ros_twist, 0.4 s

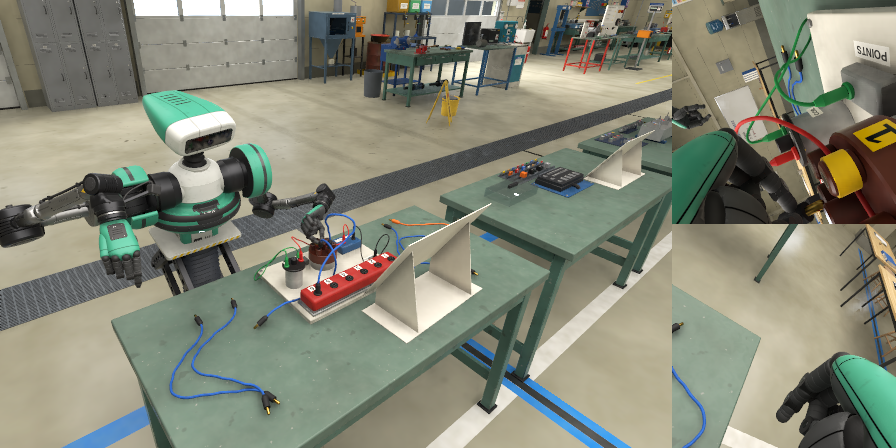R 466 -324 320, 1 1 -100, 99 -14 1, 16, tips 15 25 124, 16 68 125, 6 44 74, -10 40 66, -21 39 60. L 342 301 138, 90 -22 -38, 25 97 3, 0, tips 15 -38 123, 16 -54 124, 6 -44 68, -10 -42 60, -21 -41 54. Base. Camera 1362 -487 917, -67 57 -48, 63 77 4

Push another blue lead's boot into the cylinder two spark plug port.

right_twist: {linear: {x: 0.000, y: 0.000, z: 0.000}, angular: {x: 0.00, y: 0.00, z: 0.00}}
right_gripper: {position: 0.015}
right_thumb: {thumb_x: 0.000, thumb_y: 0.000, thumb_z: 0.000}
right_index: {index_x: 0.000, index_y: 0.000, index_z: 0.000}
right_middle: {middle_x: 0.000, middle_y: 0.000, middle_z: 0.000}
right_ring: {ring_x: 0.000, ring_y: 0.000, ring_z: 0.000}
right_little: {little_x: 0.000, little_y: 0.000, little_z: 0.000}
left_twist: {linear: {x: 0.005, y: -0.002, z: 0.007}, angular: {x: 0.14, y: 0.54, z: 0.00}}
left_gripper: {position: 0.000}
left_thumb: {thumb_x: 0.000, thumb_y: -0.007, thumb_z: -0.001}
left_index: {index_x: 0.002, index_y: 0.009, index_z: -0.001}
left_middle: {middle_x: 0.000, middle_y: 0.000, middle_z: -0.003}
left_ring: {ring_x: 0.000, ring_y: 0.000, ring_z: -0.004}
left_little: {little_x: -0.001, little_y: 0.000, little_z: -0.002}
cmd_vel: {linear: {x: 0.000, y: 0.000}, angular: {z: 0.000}}
